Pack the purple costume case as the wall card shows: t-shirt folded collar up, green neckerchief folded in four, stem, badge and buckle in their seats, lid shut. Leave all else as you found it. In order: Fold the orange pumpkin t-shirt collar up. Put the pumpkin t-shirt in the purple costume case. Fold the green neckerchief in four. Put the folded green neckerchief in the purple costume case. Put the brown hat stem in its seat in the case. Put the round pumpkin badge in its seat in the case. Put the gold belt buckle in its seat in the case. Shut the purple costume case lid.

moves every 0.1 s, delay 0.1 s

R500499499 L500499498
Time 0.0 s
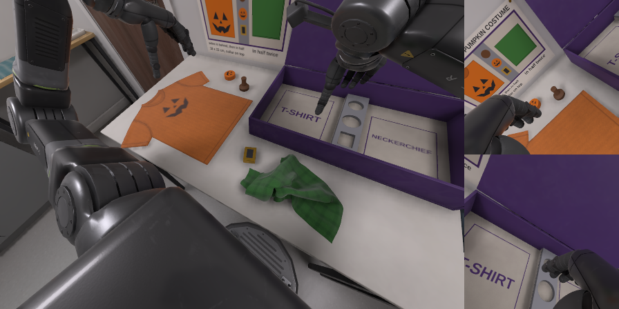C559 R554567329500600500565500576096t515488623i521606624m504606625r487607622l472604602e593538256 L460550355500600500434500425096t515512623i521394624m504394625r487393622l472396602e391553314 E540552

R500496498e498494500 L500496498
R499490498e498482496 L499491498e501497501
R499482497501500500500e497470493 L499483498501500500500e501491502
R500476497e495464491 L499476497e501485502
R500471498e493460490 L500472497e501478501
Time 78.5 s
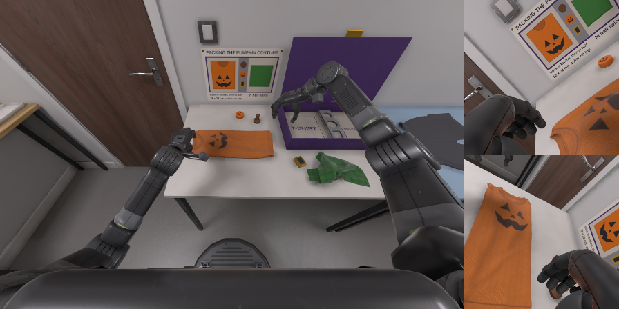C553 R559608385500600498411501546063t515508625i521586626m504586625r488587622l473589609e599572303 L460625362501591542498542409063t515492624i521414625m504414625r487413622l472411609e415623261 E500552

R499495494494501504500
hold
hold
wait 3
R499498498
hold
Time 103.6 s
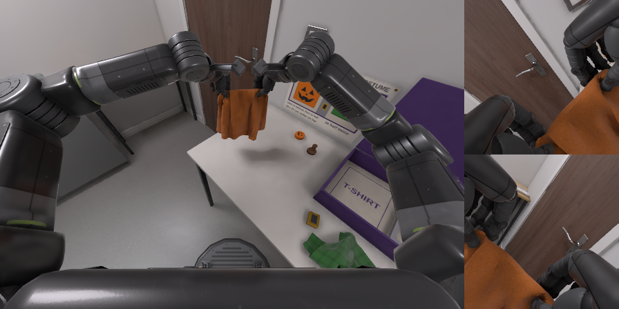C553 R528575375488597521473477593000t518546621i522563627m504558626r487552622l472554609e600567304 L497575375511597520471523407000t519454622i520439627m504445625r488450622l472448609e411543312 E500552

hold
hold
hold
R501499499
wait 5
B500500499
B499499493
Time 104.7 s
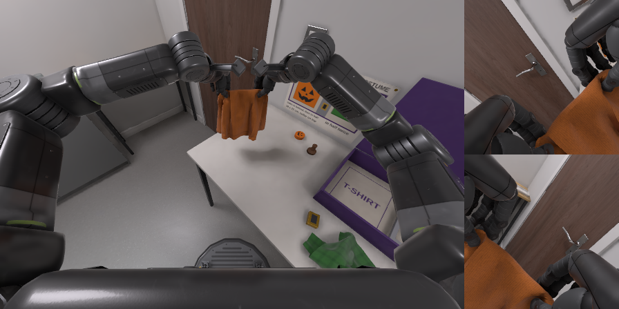C553 R528575375488597521473477593000t518546621i522563627m505558626r487552622l472554609e601567303 L497575375511597520471523407000t519454622i520439627m504445625r488450622l472448609e411543312 E500552

B498497482
B498495470
B497494460
B495492450
B494491442
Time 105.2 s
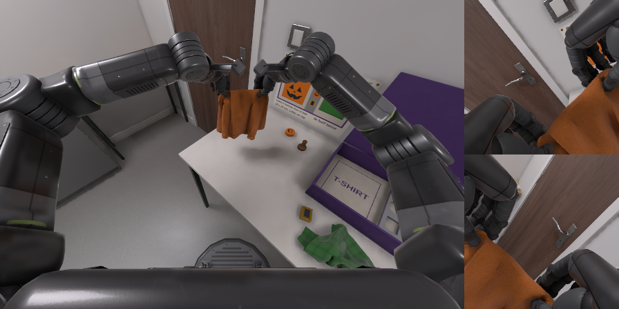C553 R528575375488597521473477593000t518546621i522563627m505558626r487552622l472554609e603567301 L497575375511597520471523407000t519454622i520439627m504445625r488450622l472448609e413543313 E500552

B494490434
Lr500501500 B493489428
B493489424
B492488420
B492488420
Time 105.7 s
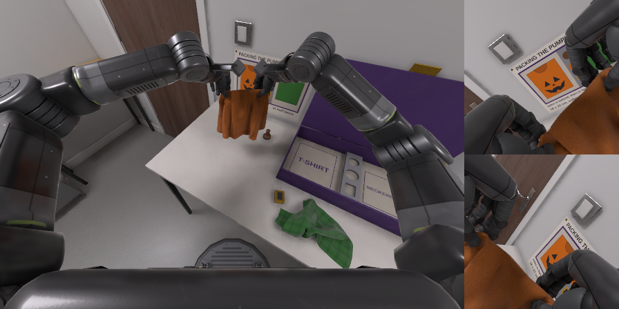C553 R528575375488597521473477593000t518546621i522563627m505559626r487552622l472554609e603567300 L497575375511597520471523407000t520454622i520439627m504445625r488451622l472448609e414543314 E500552

B492488421
B493489422
B493489427
B494490433
B494491440
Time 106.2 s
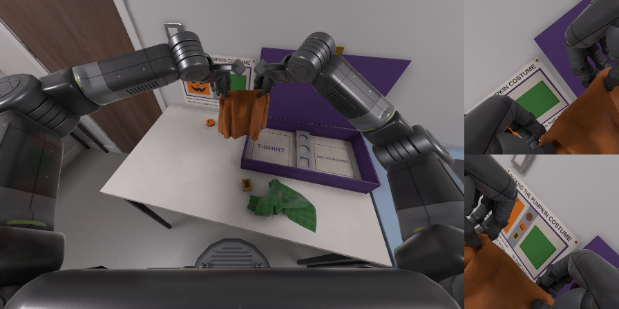C553 R528575375488597521473477593000t517546621i523562626m505559626r487552622l472554609e603567301 L497575375511597520471523407000t520453622i520439627m504446625r488451622l472448609e413543314 E500552

B495492447
B496493457
B498495468
B498497479
B499499490
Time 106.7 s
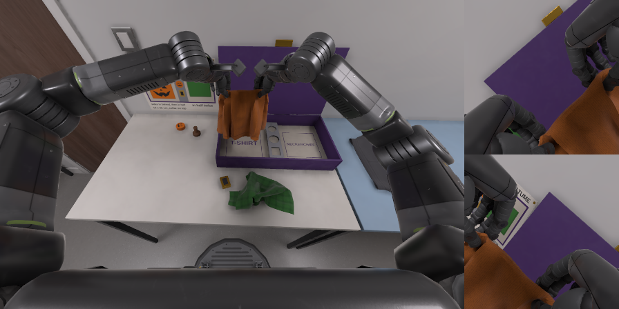C553 R528575376488597521473477593000t517546621i523562626m505559626r487552622l472554609e601567303 L497575375511597521471523407000t520453622i520439627m504446625r488451622l472448609e411543313 E500552

hold
hold
hold
hold
hold
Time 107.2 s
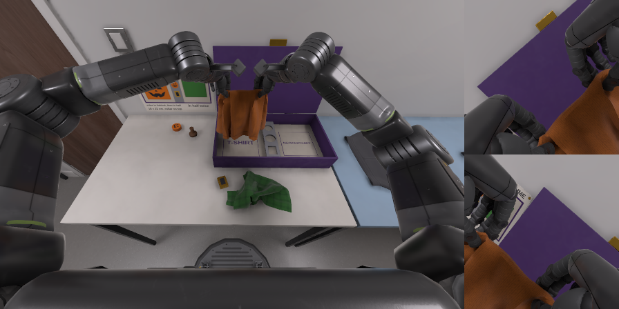C553 R528575375488597521473477593000t517546621i523562626m505559626r487552622l472554609e601567303 L497575375511597520471523407000t520453622i520439627m504446625r488451622l472448609e411543312 E500552

hold
hold
hold
hold
hold
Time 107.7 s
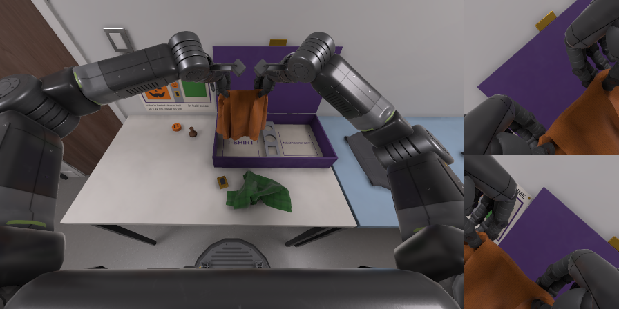C553 R528575375488597521473477593000t517546621i523562626m505559626r487552622l472554609e601567303 L497575375511597520471523407000t520453622i520439627m504446625r488451622l472448609e411543312 E500552

hold
hold
hold
hold
hold
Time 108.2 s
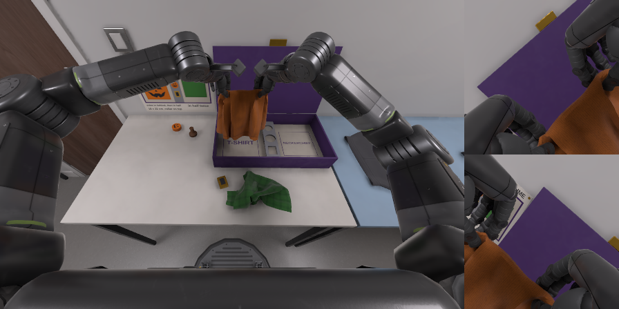C553 R528575375488597521473477593000t517546621i523562626m505559626r487552622l472554609e601567303 L497575375511597520471523407000t520453622i520439627m504446625r488451622l472448609e411543312 E500552

hold
R500499502 L500499502
R500499506 L500499506
R501499510 L501499511
R501499513 L501499514
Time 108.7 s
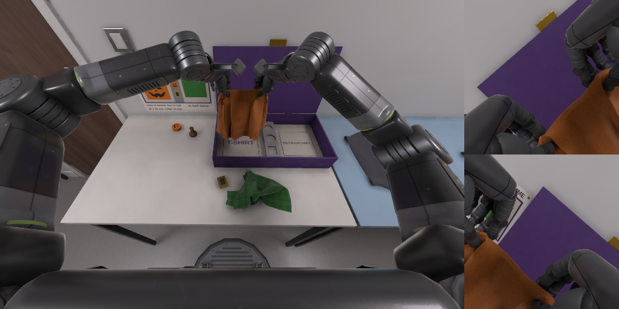C553 R528575377488597521473477593000t517546621i523562626m505559626r487552622l472554609e600567304 L497575377511597520471523407000t520453622i520439627m504446625r488451622l472448609e412543313 E500552

R502499515500501500500 L501499516
R502499516 L501499517500501500500
R501499517 L501500517
R501500517 L501500517
R501500516501501500500 L501500517
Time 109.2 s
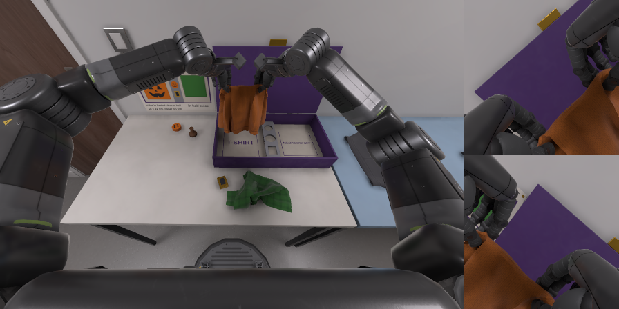C553 R529575385488597520473477594000t517546621i523562626m505559626r487552622l472554609e596566306 L498575385511597520470522407000t520453622i520439627m504446625r488451622l472448609e417544314 E500552

R502500515 L501500517501501500500
R501500515 L501501516
R502501516500501500500 L500501516
R501501515 L500501516
R501501515 L500501515e512499504
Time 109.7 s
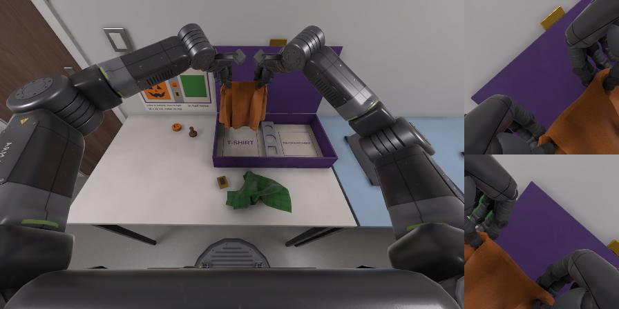C553 R530576394488597521474477594000t517546621i523562626m505559626r487552622l472554609e592565309 L499576394511597520469523408000t520453622i520439627m504446625r488451622l472448609e422545316 E500552

R501501514 L500502514e512499504
R501501514501501500500 L500501514501501500500e512500504
R501503514 L500503514
R501504514 L500504515
R500506514 L500506514
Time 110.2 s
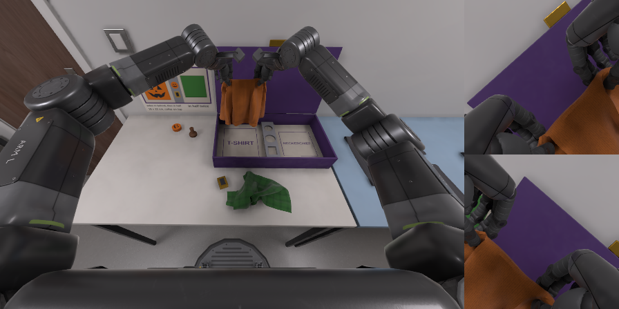C553 R531578401489597521475477594000t517546621i523562626m505559626r487552622l472554609e588565311 L499578402511597520468523408000t520453622i520439627m504446625r488451622l472448609e427546317 E500552

R501508514 L500507514
R501510514 L500510513
R501511513 L499512513
R501513512 L499513513
R500513511 L499512512
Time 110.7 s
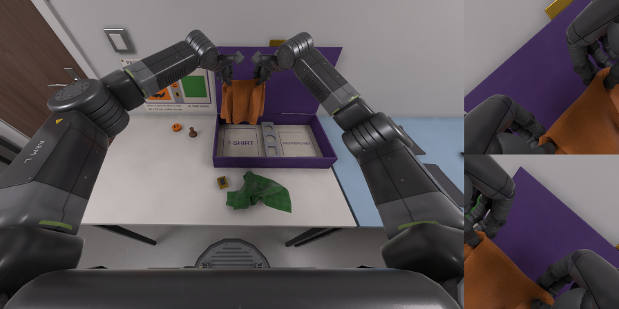C553 R531583409489597521475477594000t517546621i523562626m505559626r487552622l472554609e583565312 L499583409512597520468523408000t520453622i520439627m504446625r488451622l472448609e433550319 E500552

R500513510 L500513510
R500512509 L500513508
R500513507 L500513507
R501514506 L499514506
R500515505 L499515505
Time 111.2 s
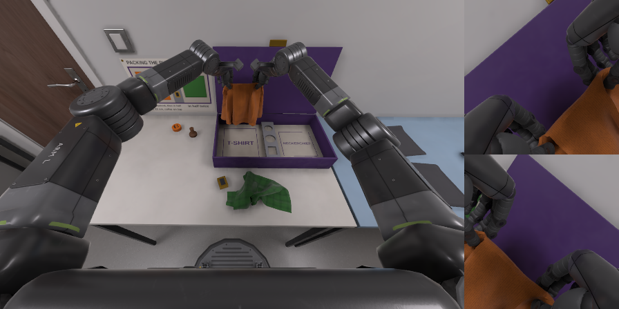C553 R532591414489597521475477594000t517546621i523562626m505559626r487552622l472554609e579567313 L500590414512597520468523408000t520453622i520439627m504446625r488451622l472448609e439553319 E500552

R500515505 L499515504
R500515504 L499515503
R500513502 L499514502
R500511501 L499511501
R500508500 L499508500
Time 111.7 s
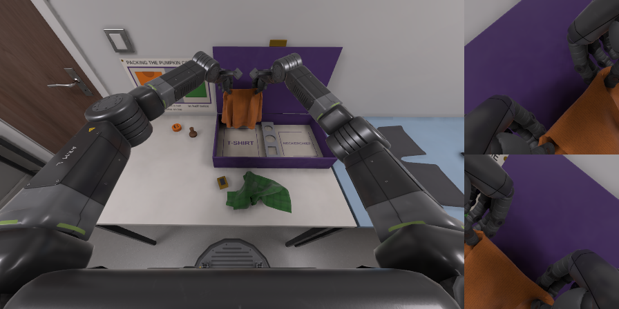C553 R532598416489597521475477594000t517546621i523562626m505559626r487552622l472554609e577570313 L500598417512597520468523408000t520453622i520439627m504446625r488451622l472448609e442557319 E500552

L499504499
hold
hold
R500499499
R500499499
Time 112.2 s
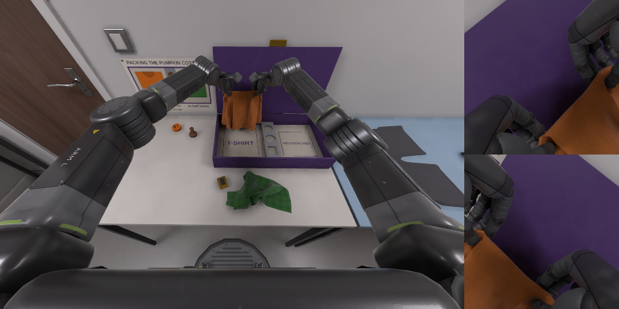C553 R532600417489597521475476594000t517546621i523562626m505559626r487552622l472554609e576570313 L500600417512597520468523408000t520453622i520439627m504446625r488451622l472448609e442558319 E500552

hold
hold
hold
hold
L500498497
hold
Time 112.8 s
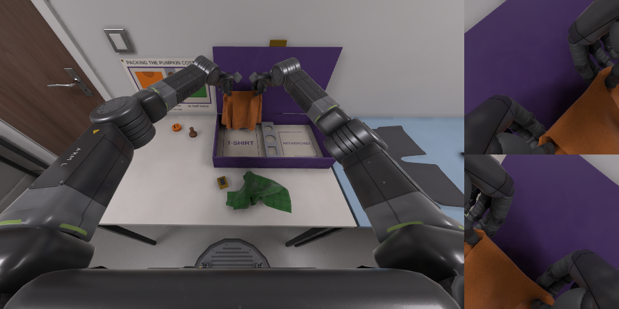C553 R532600417489597521475476594000t517546621i523562626m505559626r487552622l472554609e576570313 L500600417512597520468523408000t520453622i520439627m504446625r488451622l472448609e442558319 E500552

L499499498
hold
hold
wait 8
R499502500 L499502499
R499506501 L499506501
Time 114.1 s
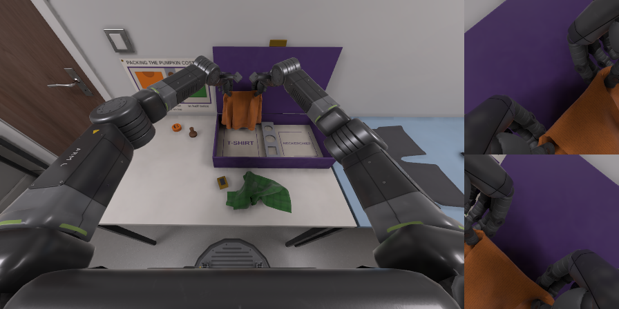C553 R532600417489597521475476594000t517546621i523562626m505559626r487552622l472554609e576570313 L500600417512597521468523408000t520453622i520439627m504446625r488451622l472448609e442558319 E500552

R499508501499500500500 L499509501499500499500
R500508499 L499508499
R500505494 L499506494
R500504488 L499504488e487500500
R500501481499500500500e517506495 L499502481499500500500
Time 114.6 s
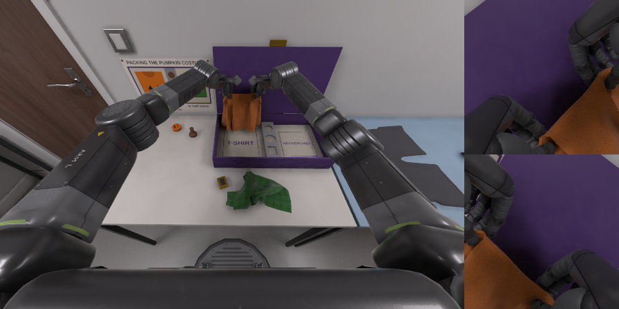C553 R532604416489597520475477594000t517546621i523562626m505559626r487552622l472554609e577573312 L499604417512597520468523408000t520453622i520439627m504446625r488451622l472448609e442560319 E500552

R499502477 L498501477
R500501478499500500500 L499501477499500500500
R500502480499500500500 L499502479499500500500
R500503481498500500500 L499503481498500500500
R500504481 L499504481498500500500
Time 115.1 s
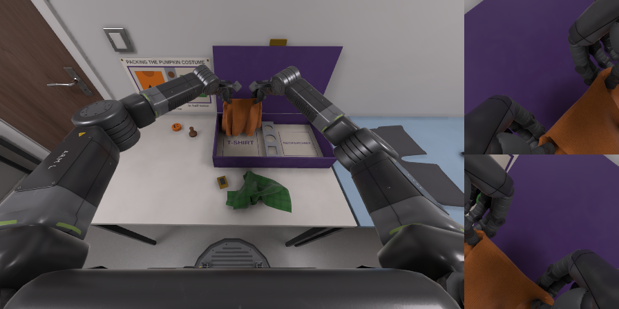C553 R531605407489597519475479594000t517546621i523562626m505559626r487552622l472554609e585576308 L499605407512598518469521408000t520453622i520439627m504446625r488451622l472448609e431560318 E500552

R500504482498500500500 L500504482498500500500
R499504482 L500505482
R500504482498500500500 L500505482498500500500
R500505483 L499505482
R500506483 L499505483e490500497
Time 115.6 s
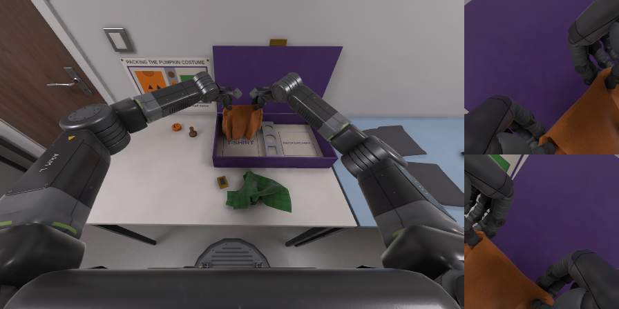C553 R531608399489598516475481595000t517546621i523562626m505559626r487552622l472554609e590579305 L499608399512598515469519407000t520453622i520439627m504446625r488451622l472448609e425561316 E500552

R499506483499500500500 L499506483499500500500
R499507483498500500500 L499507483498500500500
R500507484 L500508483
R500508484 L500508484
R499509483499500500500 L499509484499500500500
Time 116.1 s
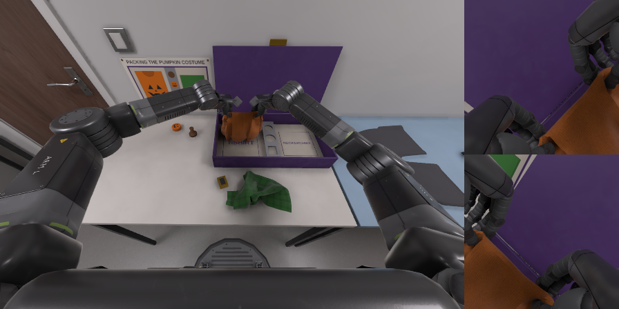C553 R531612391489598515475483595000t517546621i523562626m505559626r487552622l472554609e594583301 L499612391512598514469517406000t520453622i520439627m504446625r488451622l472448609e421563315 E500552

R500509484498500500500 L499509484498500500500
R500510485 L499510484
R500510486e506503495 L500510485499500500500
R499510485499500500500 L500511485499500500500
R500510486498500500500 L500510486498500500500
